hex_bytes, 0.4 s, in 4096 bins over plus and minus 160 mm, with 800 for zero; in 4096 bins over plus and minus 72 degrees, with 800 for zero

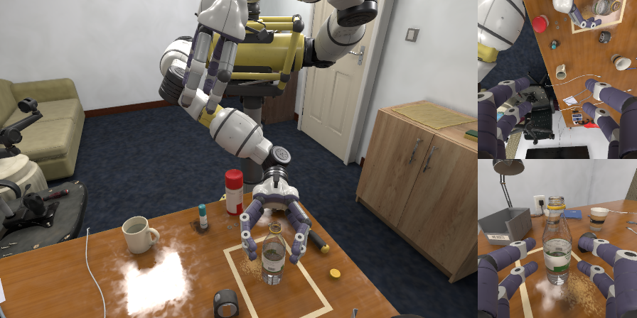R 89 628 522, -12 27 -95, -99 0 12, 91, tips 29 -58 234, 29 58 234, -29 58 234, -29 -59 234. L -105 223 689, -37 93 -6, 15 0 -99, 120, tips 29 72 235, 29 -73 235, -29 -72 234, -29 73 235. Camera 721, -1 53 85, 100 1 0

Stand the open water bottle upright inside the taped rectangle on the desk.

9397FD5518008008008CE800800800800800800800800800800800800800800800800800800677800800800800800800800800800800800800
